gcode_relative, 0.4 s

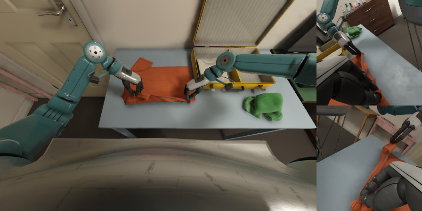R 405 -170 49, -20 0 -98, -4 100 1, 0, tips 16 47 123, 21 57 126, 5 44 122. L 392 115 109, -21 -1 -98, -4 100 0, 1, tips 15 -36 126, 21 -52 126, 4 -53 127. Base. Head 1 66. Camera 130 1 553, 41 0 -91, 1 -100 0

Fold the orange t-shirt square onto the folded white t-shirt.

T1 G91 G1 X0.0 Y0.0 Z1.0
T2 G91 G1 X1.1 Y-0.1 Z1.1 A0.0 B0.0 C0.0 S0.0
